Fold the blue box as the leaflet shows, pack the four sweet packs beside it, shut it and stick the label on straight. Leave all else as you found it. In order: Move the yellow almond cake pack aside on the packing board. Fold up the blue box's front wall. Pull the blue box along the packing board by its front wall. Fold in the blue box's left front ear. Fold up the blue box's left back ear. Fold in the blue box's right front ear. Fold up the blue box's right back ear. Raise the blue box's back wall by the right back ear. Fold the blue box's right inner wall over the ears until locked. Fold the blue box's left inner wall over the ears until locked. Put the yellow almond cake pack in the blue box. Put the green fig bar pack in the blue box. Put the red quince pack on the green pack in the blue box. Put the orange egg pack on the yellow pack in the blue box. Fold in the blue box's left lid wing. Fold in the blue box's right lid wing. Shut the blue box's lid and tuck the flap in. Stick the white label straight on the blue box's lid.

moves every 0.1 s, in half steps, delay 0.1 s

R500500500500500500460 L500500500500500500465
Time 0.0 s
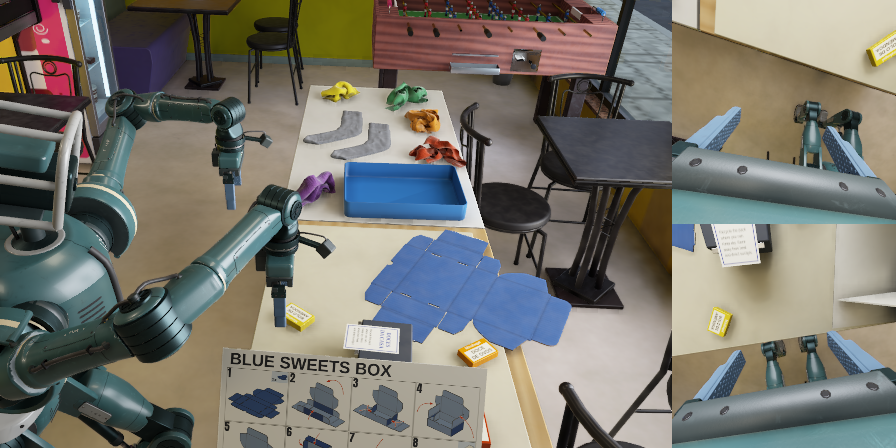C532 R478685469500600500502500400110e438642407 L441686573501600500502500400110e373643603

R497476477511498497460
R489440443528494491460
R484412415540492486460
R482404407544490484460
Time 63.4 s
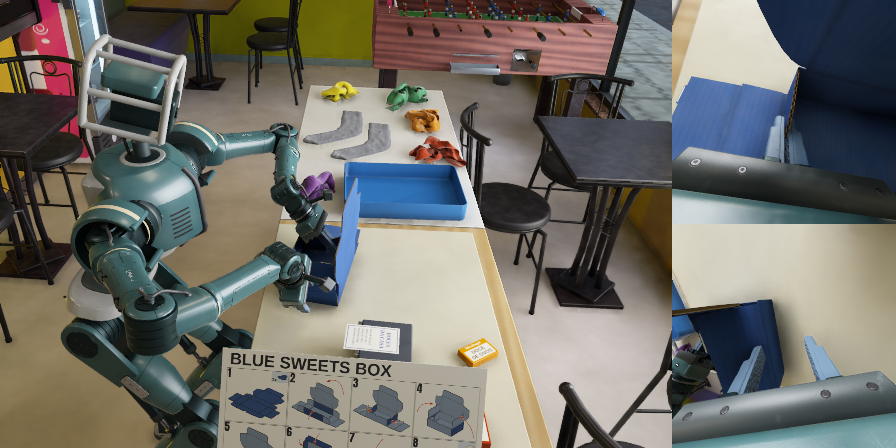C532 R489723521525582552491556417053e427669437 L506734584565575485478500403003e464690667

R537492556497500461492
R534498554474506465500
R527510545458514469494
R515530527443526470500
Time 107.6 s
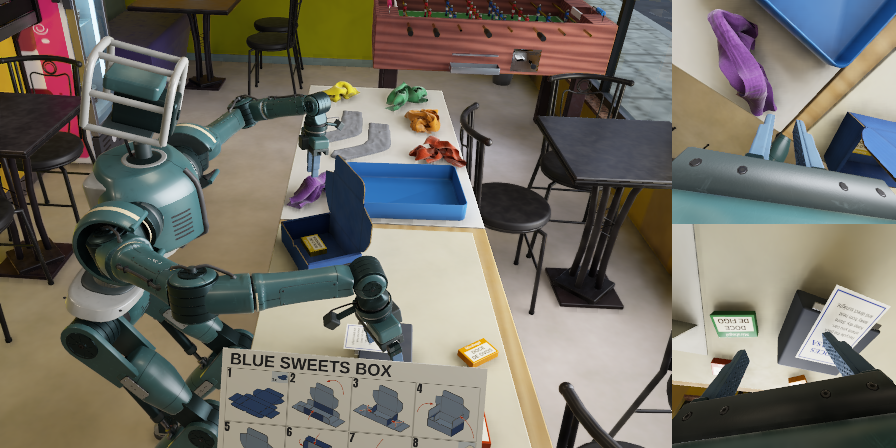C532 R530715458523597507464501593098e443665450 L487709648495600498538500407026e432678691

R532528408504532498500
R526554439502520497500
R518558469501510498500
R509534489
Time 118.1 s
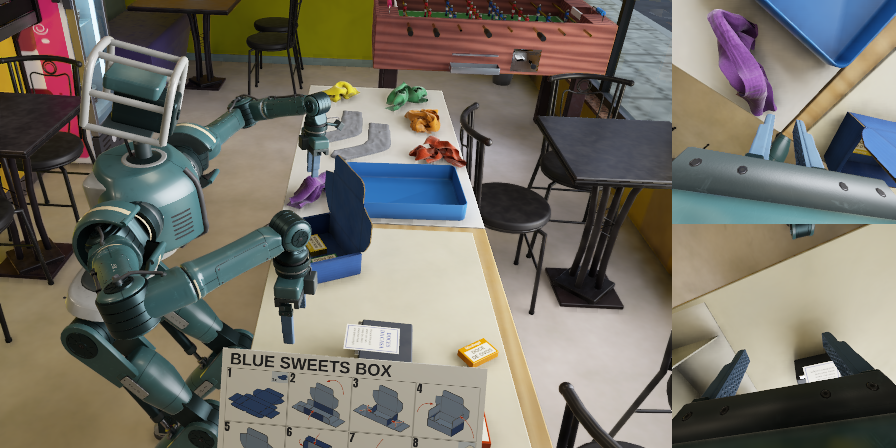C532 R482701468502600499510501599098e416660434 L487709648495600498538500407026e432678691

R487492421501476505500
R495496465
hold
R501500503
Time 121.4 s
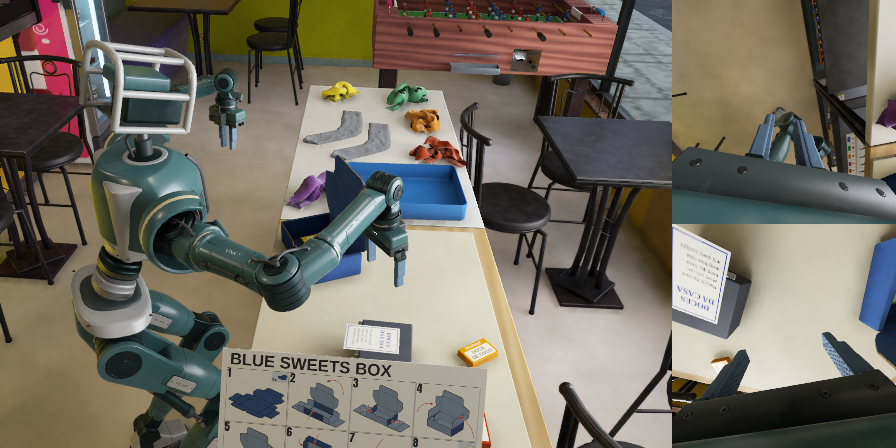C532 R533703516508600502451502587098e479667464 L418709691497600495585500447026e348678693

R555518391504522484500
R556518389504522484500
R557518392504522484500
R555516391505524482500
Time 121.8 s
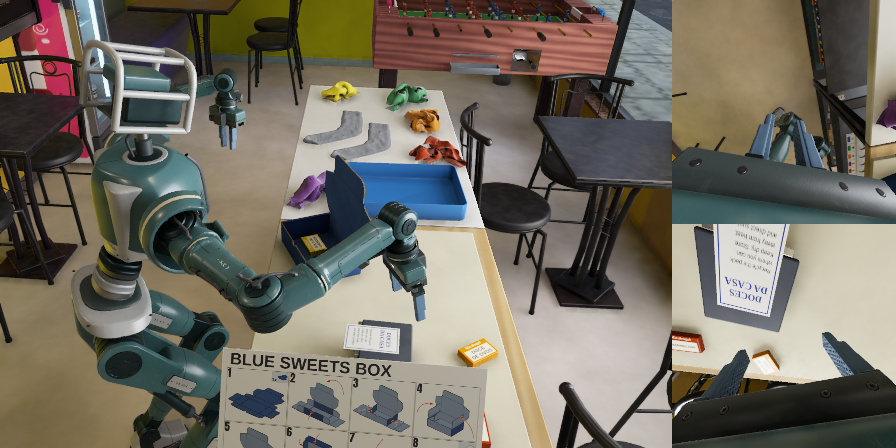C532 R544707493520598504466504594098e471673456 L418709691497600495585500447026e348678693

R555516391504524481500
R555516391504522481500
R557516392504522484500
R558516390504522484500
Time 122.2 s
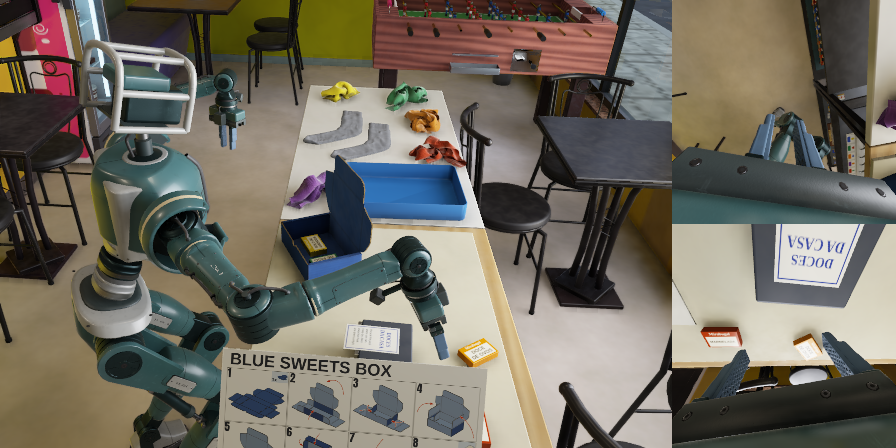C532 R555710470532595503482504598098e467676453 L418709691497600495585500447026e348678693

R558518390505522482500
R557520392505522482500
R553526399504522484500e522492517
R539550428502516488500e518496517
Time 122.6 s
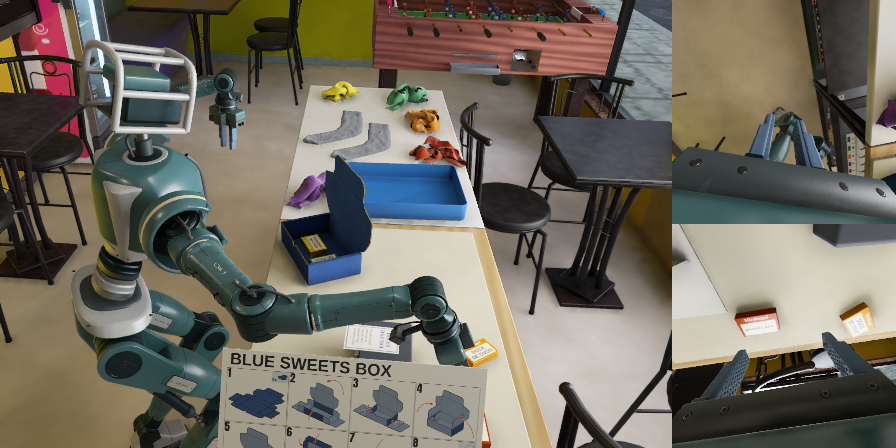C532 R567715444544590500500500600098e470676455 L418709691497600495585500447026e348678693

R523566460500508491500
R512550484500504496500
hold
hold
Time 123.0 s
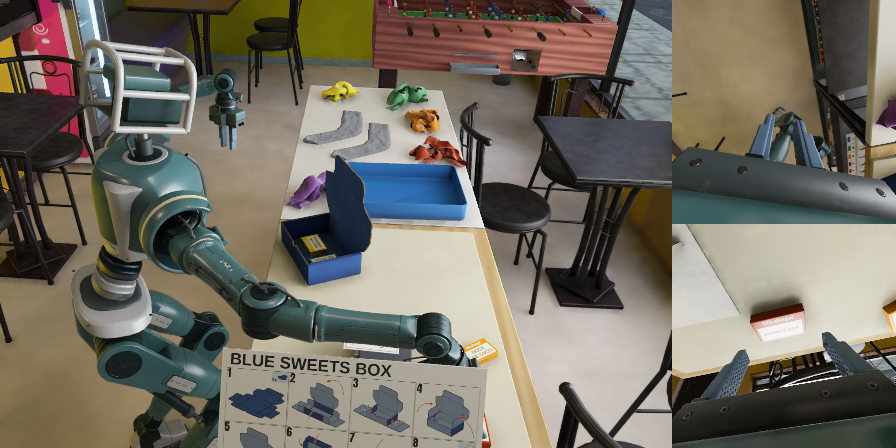C532 R570725438547588498504500600098e471676456 L418709691497600495585500447026e348678693

R501500503
R500504500500500500497
R500522500
R499540497500500500497
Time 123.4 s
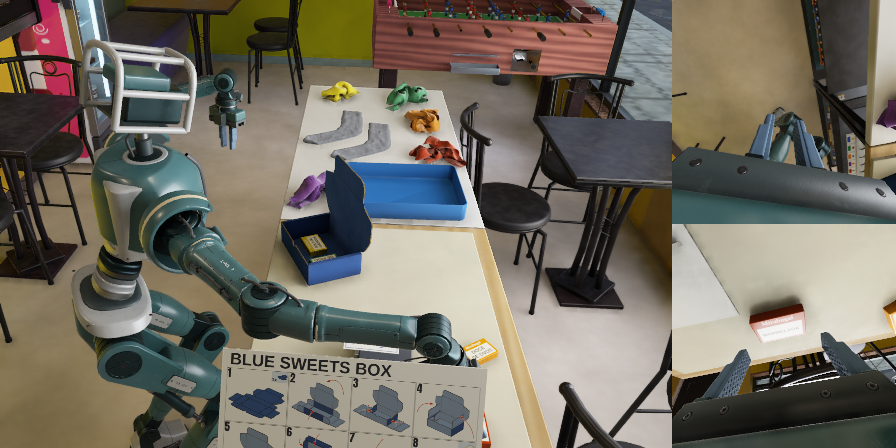C532 R570725439547588498504500600095e471676456 L418709691497600495585500447026e348678693

R500550496
R500548496500500500497
R498530499
hold
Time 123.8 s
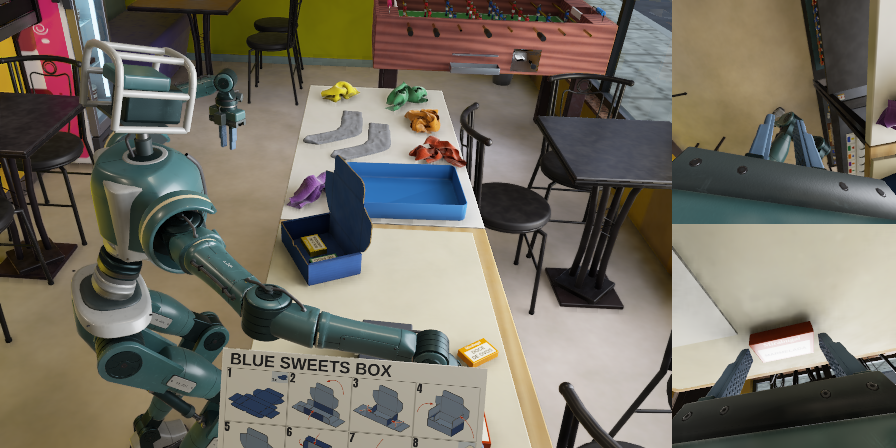C532 R570735438547588498504500600088e472678456 L418709691497600495585500447026e348678693

hold
R500500500500500500497
hold
R500500500500500500497
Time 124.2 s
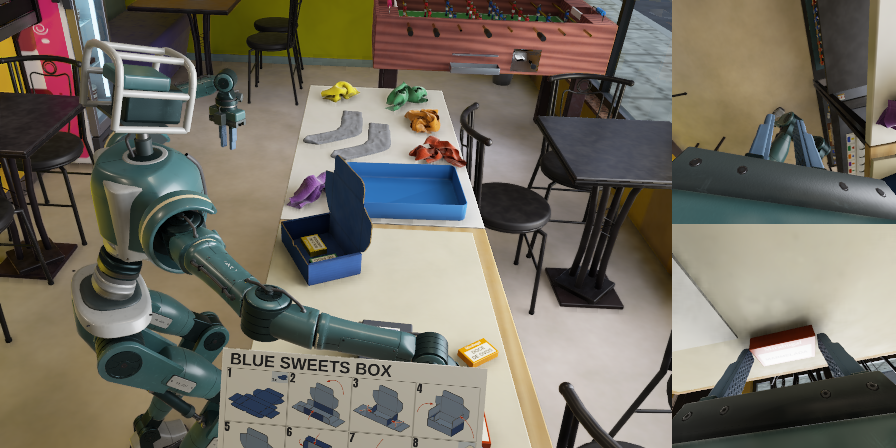C532 R570735438547588498504500600085e472678456 L418709691497600495585500447026e348678693

hold
R500500500500500500497
hold
R500500500500500500497
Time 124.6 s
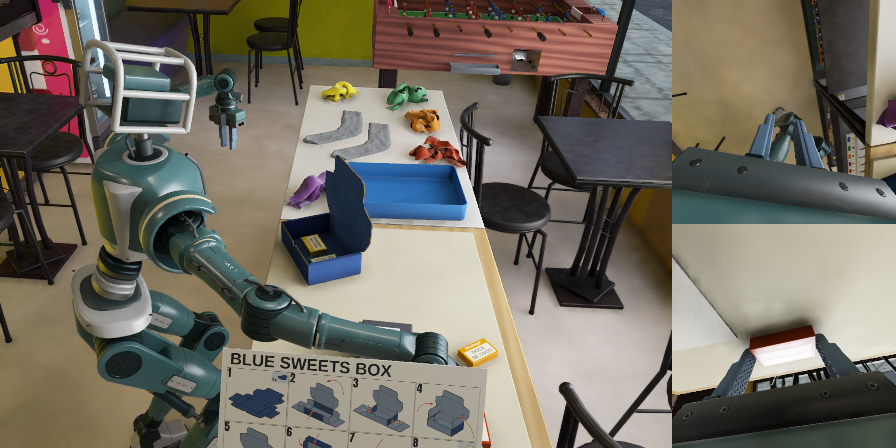C532 R570735438547588498504500600079e472678456 L418709691497600495585500447026e348678693

hold
R500500500500500500497
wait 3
R501452498
R499404502
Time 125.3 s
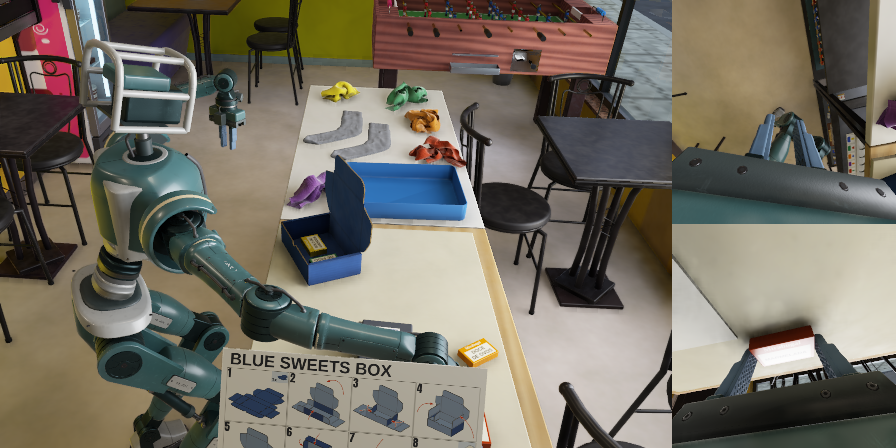C532 R570735438547588498504500600075e472678456 L418709691497600495585500447026e348678693

R490382517500504500500
R479398536500508500500
R463434564500516500500
R451472587500522500500
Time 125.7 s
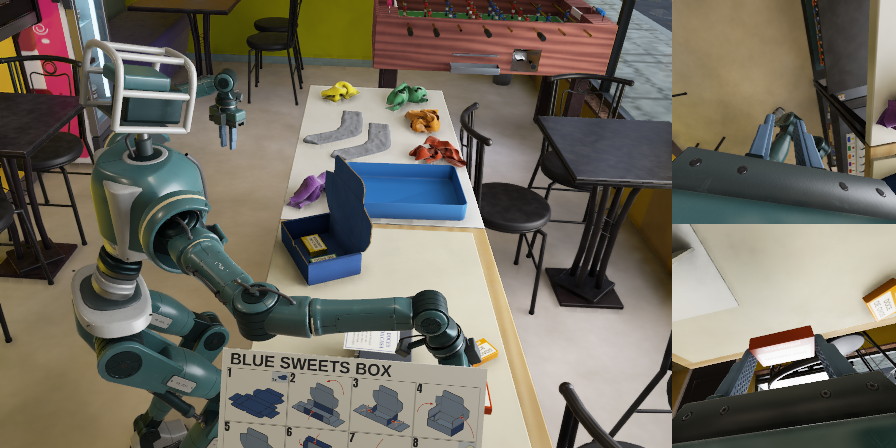C532 R567713443547588496508500600075e469676454 L418709691497600495585500447026e348678693

R445494600500526500500
R443502604502526501500
R443506604502524501500
R442508603502524501500
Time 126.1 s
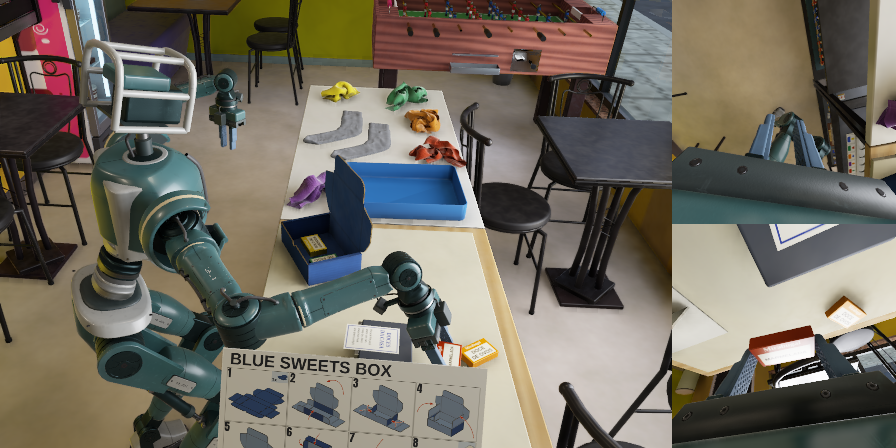C532 R556711463546588487526500597075e462678449 L418709691497600495585500447026e348678693

R442506605502526501500
R442506605501526503500
R442506605501524503500
R441508604501524503500
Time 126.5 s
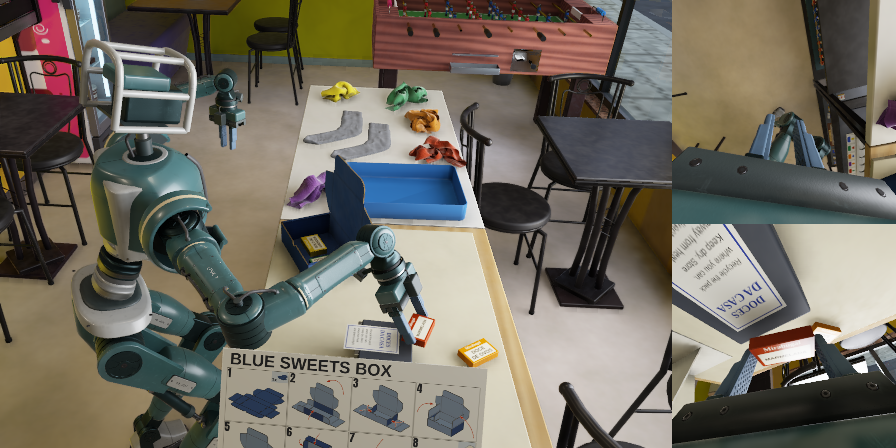C532 R545712484543588479543500590075e463678450 L418709691497600495585500447026e348678693

R441508604501526503500
R440506606501526503500e551468543
R441506604502526501500e557462553
R442502603502526501500e559462561
